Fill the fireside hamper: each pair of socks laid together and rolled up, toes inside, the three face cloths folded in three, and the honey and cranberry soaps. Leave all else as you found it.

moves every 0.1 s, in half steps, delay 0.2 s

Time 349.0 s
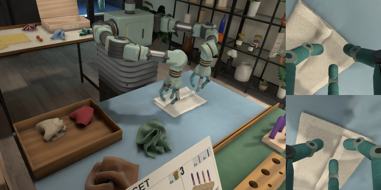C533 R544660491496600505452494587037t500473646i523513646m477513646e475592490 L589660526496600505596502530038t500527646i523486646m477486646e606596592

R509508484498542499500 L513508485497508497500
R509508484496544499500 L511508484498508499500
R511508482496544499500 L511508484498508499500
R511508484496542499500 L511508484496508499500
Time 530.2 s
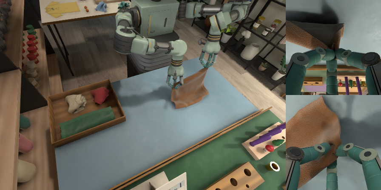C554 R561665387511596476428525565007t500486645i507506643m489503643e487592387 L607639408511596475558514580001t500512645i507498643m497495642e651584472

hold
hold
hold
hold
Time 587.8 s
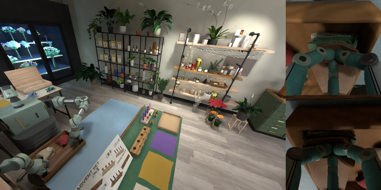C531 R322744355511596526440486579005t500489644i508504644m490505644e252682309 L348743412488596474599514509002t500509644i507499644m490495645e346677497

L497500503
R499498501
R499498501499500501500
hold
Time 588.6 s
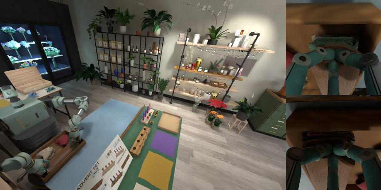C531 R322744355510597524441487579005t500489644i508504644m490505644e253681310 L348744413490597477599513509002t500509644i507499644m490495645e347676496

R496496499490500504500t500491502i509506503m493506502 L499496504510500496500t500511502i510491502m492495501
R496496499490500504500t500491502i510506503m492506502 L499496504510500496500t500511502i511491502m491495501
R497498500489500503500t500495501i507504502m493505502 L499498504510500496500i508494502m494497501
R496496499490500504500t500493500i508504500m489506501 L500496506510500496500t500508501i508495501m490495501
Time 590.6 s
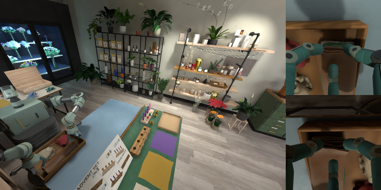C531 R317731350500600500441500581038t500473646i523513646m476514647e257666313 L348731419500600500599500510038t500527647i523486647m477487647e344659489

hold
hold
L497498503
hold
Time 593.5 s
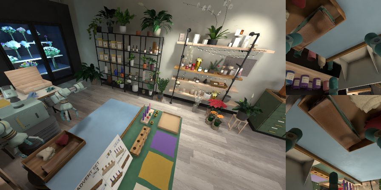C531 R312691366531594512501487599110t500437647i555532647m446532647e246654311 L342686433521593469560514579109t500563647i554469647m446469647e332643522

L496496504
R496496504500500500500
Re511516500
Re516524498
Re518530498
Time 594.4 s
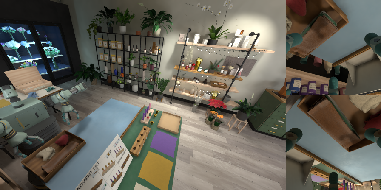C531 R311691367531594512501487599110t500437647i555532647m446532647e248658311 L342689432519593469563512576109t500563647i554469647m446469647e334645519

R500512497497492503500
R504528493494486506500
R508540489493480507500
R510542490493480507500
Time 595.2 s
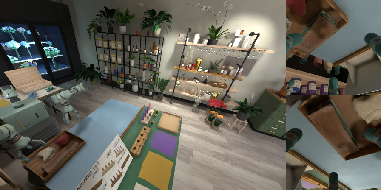C531 R313700364524596511488491599110t500437647i555532647m446532647e250661311 L343689432518593469563512576109t500563647i554469647m446469647e334645519

hold
hold
hold
B500502500
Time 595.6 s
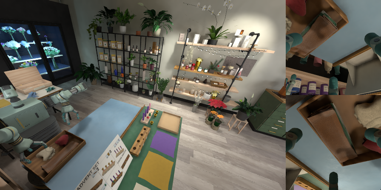C531 R314703363521597510483493598110t500437647i555532647m446532647e251661311 L342689432518593469563512576109t500563647i554469647m446469647e334645519

B499509500
B498519500
B498530500
B497540500
B496549500
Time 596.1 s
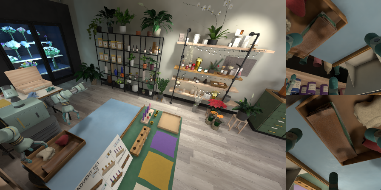C531 R315703365521597511483493598110t500437647i555532647m446532647e252661314 L343689434519594470563512576109t500563647i554469647m446469647e335645523

B495557500
B495563500
B495567500
B495569501
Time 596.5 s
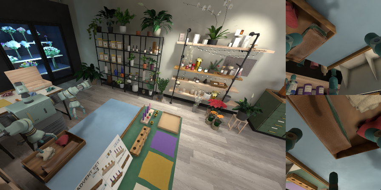C531 R320703381521597510483493598110t500437647i555532647m446532647e258661333 L349689450518593470563512576109t500563647i554469647m446469647e341646541

B495571501
B495571500
B495569500
B495566500
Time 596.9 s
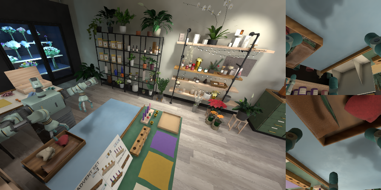C531 R331703411521597510482493598110t500437647i555532647m446532647e268661359 L359689480519593470563512576109t500563647i554469647m446469647e351645567

B495561501
B496554500
B496546500
B497537500
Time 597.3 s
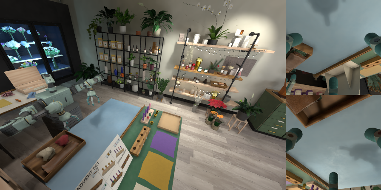C531 R340703437521597510483494598110t500437647i555532647m446532647e277661385 L368689507518593469563513576109t500563647i554469647m446469647e360645593

B498528500
B499517500
hold
hold
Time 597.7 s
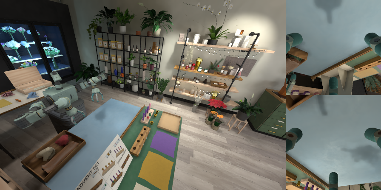C531 R345703453521597510482494598110t500437647i555532647m446532647e282661400 L374689522518593469563513576109t500563647i554469647m446469647e365645608

hold
hold
hold
hold
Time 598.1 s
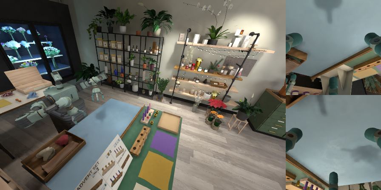C531 R345703453521597510483493598110t500437647i555532647m446532647e282662402 L374689522519593470563512576109t500563647i554469647m446469647e366645610

hold
hold
hold
R490472510506510494500
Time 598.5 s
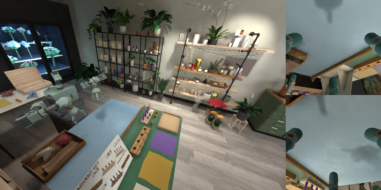C531 R346703454521597510482494598110t500437647i555532647m446532647e282661402 L374689523519593469563512576109t500563647i554469647m446469647e366645610

R485446524508522489500
R479424533513530484500
R476422536513530484500
R478422534514530486500
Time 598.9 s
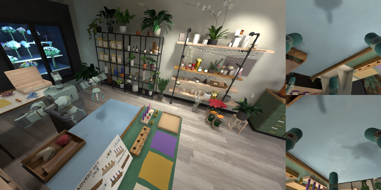C531 R345699455525596511488491599110t500437647i555532647m446532647e281660402 L374689523518593470563512576109t500563647i554469647m446469647e366645610

R479424533514530486500
R481424534514530486500
R480428531513528487500
R486450523508520491500
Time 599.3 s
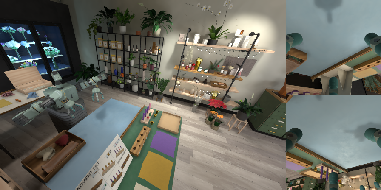C531 R341685462536592513506484598110t500437647i555532647m446532647e280656402 L374689523519593469563512576109t500563647i554469647m446469647e366645610

R492476511
hold
hold
hold
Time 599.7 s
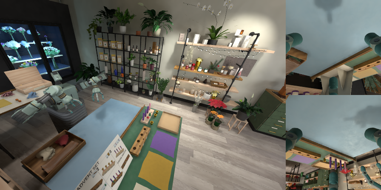C531 R339676466543589513518477596110t500437647i555532647m446532647e280651404 L374689523519593469563512576109t500563647i554469647m446469647e366645610

hold
B500500501
B500501505
B500503511
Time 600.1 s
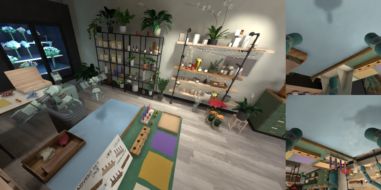C531 R339676466543589513518477596110t500437647i555532647m446532647e280651404 L374689523519593470563512576109t500563647i554469647m446469647e366645610

B500504518
B500506524
B499507530
B499508536
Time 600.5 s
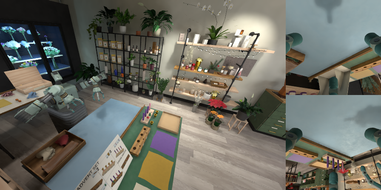C531 R342676470543589515514477596110t500437647i555532647m446532647e284651405 L375689528520593470561512579109t500563647i554469647m446469647e364645614

B499509542
B499511547
B499512552
B499513557
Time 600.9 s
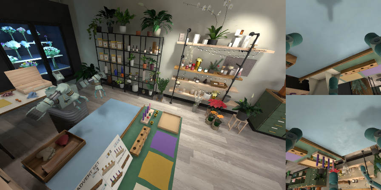C531 R350676483541589519504477597110t500437647i555532647m446532647e297651412 L376689544523593473552512585109t500563647i554469647m446469647e357645627

B498514562
B498515566
B498516571
B498517575
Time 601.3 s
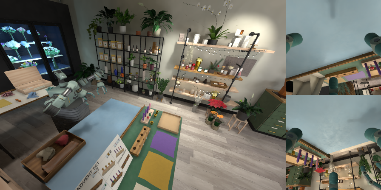C531 R359676504537589526488477597110t500437647i555532647m446532647e318651425 L375689569527593477537512592109t500563647i554469647m446469647e342645647

B498518578
B498519580
B498519583
B497520586
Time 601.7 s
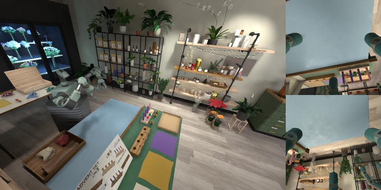C531 R365676534531589533467477592110t500437647i555532647m446532647e342651447 L366689601531593483516512598109t500563647i554469647m446469647e319645670

B497520588
B497520590
B497520591
B497521591
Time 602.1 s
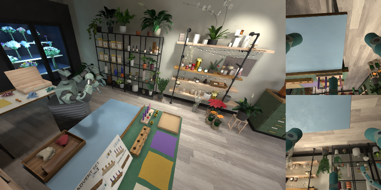C531 R364676569522589540446477581110t500437647i555532647m446532647e362651478 L349689634535593491492512599109t500563647i554469647m446469647e286645689

B497521591
B497521591
B497520590
B498520589
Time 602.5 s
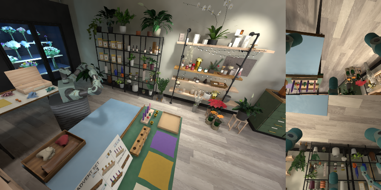C531 R354676604511589544427477564110t500437647i555532647m446532647e375651516 L322689663536593500467512593109t500563647i554469647m446469647e248645700

B498520587
B498520586
B497519583
B497518581
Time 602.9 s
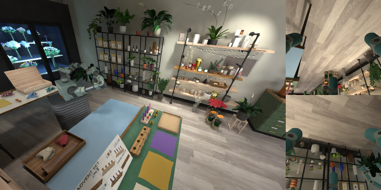C531 R338676631501589545414477546110t500437647i555532647m446532647e379651555 L294689682535593508447512584109t500563647i554469647m446469647e209645701

B498518577
B498517574
B498516570
B498515566
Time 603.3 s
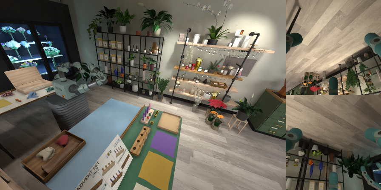C531 R313676657489589544405477523110t500437647i555532647m446532647e372651591 L257689695532593517427513567109t500563647i554469647m446469647e174645693

B499514561
B499513556
B499511551
B499510546
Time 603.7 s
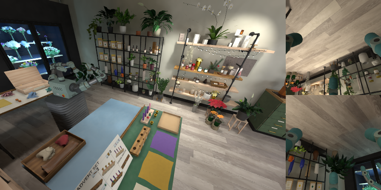C531 R291676672481589541403477505110t500437647i555532647m446532647e362651618 L229689698528593522416513553109t500563647i554469647m446469647e147645680

B499509541
B499508535
B499507529
B499506523
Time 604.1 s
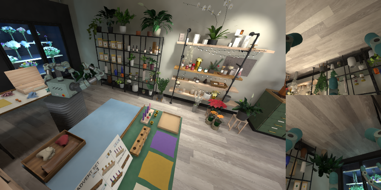C531 R275676679476589538403477493110t500437647i555532647m446532647e351651636 L210689698525593526410513542109t500563647i554469647m446469647e130645669

B500504517
B500502510
hold
hold
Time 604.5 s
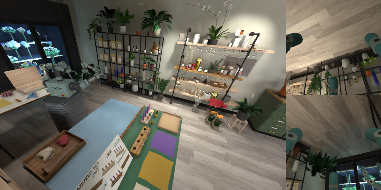C531 R266676682474589537404477487110t500437647i555532647m446532647e344651644 L201689696523593527408513536109t500563647i554469647m446469647e121645661

hold
hold
hold
hold
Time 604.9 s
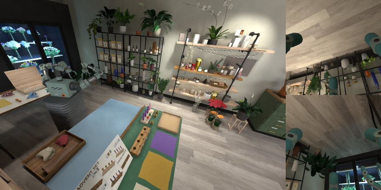C531 R266676682474589537404477486110t500437647i555532647m446532647e344651645 L201689696523593527407512536109t500563647i554469647m446469647e121645661

B500500502
B499500507
B498499516
B497499525
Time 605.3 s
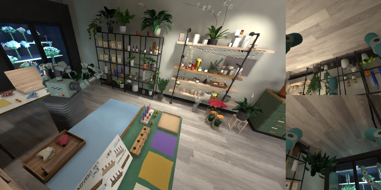C531 R266676682474589537404477486110t500437647i555532647m446532647e344651645 L200689696523593527407512535109t500563647i554469647m446469647e121645661

B496499534
B494499542
B493498550
B493497557
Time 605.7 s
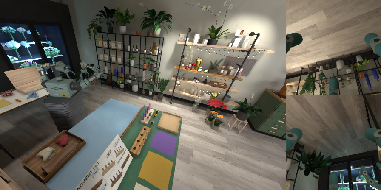C531 R258676683471589535405477479110t500437647i555532647m446532647e339651651 L192689693521593529405512528109t500563647i554469647m446469647e116645653

B492497563
B491497569
B490497575
B490496579
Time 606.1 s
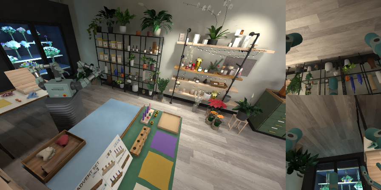C531 R241676684465589529410477463110t500437647i555532647m446532647e328651665 L175689682516593532401512512109t500563647i554469647m446469647e107645631

B490496583
B490496585
B489497587
B489496588
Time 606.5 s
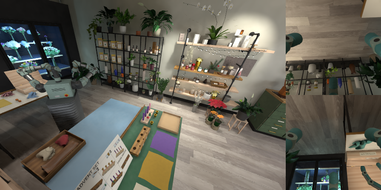C531 R219676681460589521421477444110t500437647i555532647m446532647e308651682 L154689663508593535401512489109t500563647i554469647m446469647e100645600

B489496588
B489496587
B489497585
B489496582
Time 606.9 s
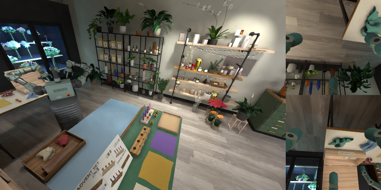C531 R198676673456589511435477428110t500437647i555532647m446532647e281651694 L139689642500593536406513468109t500563647i554469647m446469647e100645563

B490496578
B491497574
B492497568
B492498562
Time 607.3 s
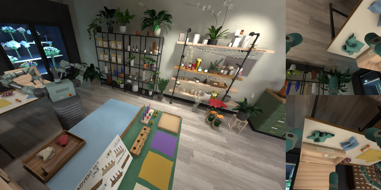C531 R177676657455589500456477413110t500437647i555532647m446532647e255651699 L127689612491593535418513445109t500563647i554469647m446469647e109645530

B493498556
B494498549
B495498541
B495499532
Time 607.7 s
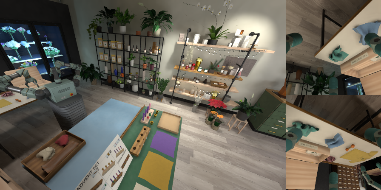C531 R165676644456589492472477407110t500437647i555532647m446532647e233651699 L124689591485593533429513431109t500563647i554469647m446469647e121646506

B497499524
B498499515
hold
hold
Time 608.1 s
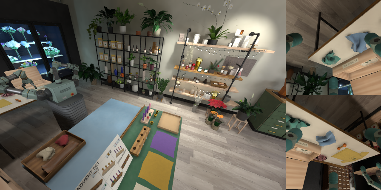C531 R160676637456589488480477405110t500437647i555532647m446532647e222651698 L124689581482593531435512425109t500563647i554469647m446469647e130645494

hold
hold
hold
hold
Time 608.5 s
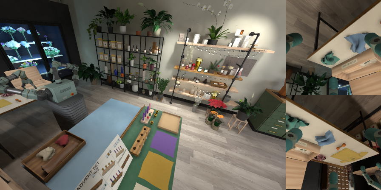C531 R160676637457589488480477405110t500437647i555532647m446532647e221651697 L124689580482593531435512425109t500563647i554469647m446469647e130645493

B500500503
B500499509
B500497516
B501496523
B501496529
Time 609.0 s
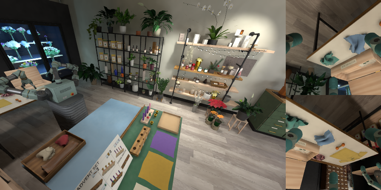C531 R159676636457589487482477404110t500437647i555532647m446532647e219651697 L124689579482593531436512424109t500563647i554469647m446469647e131645492

B501495536
B501494542
B501493548
B501492553
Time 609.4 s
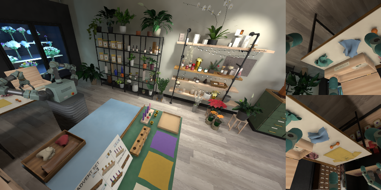C531 R153676630458589483490477403110t500437647i555532647m446532647e210651697 L123689570479593529443512419109t500563647i554469647m446469647e138645485

B501492559
B502491564
B502490568
B502489572
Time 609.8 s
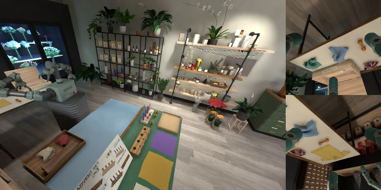C531 R145676619461589477505477403110t500437647i555532647m446532647e191651694 L125689555475593525457512411109t500563647i554469647m446469647e152645474

B502489577
B502489580
B502488583
B502488585
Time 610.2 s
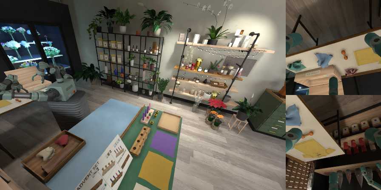C531 R137676602467589469526477406110t500437647i555532647m446532647e167651685 L131689535470593519476512404109t500563647i554469647m446469647e173645461

B502487588
B503487589
B503487590
B503487590
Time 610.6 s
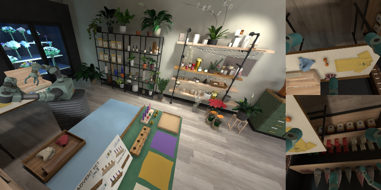C531 R132676583474589463545477414110t500437647i555532647m446532647e141651668 L141689516467593513497512401109t500563647i554469647m446469647e201645453

B502487590
B502487590
B503488589
B503488587
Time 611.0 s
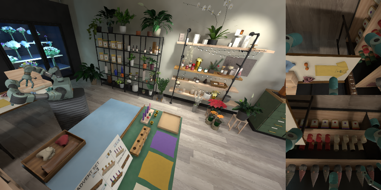C531 R133676557486589457568477430110t500437647i555532647m446532647e119651644 L160689495464593503526512404109t500563647i554469647m446469647e232645451

B502488585
B502488582
B502488579
B502489576
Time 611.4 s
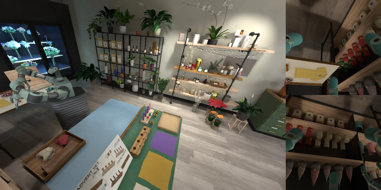C531 R139676535497589455583477449110t500437647i555532647m446532647e104651617 L180689482465593494549513414109t500563647i554469647m446469647e261645458

B502490572
L501498501 B502491567
B502491562
B501492558
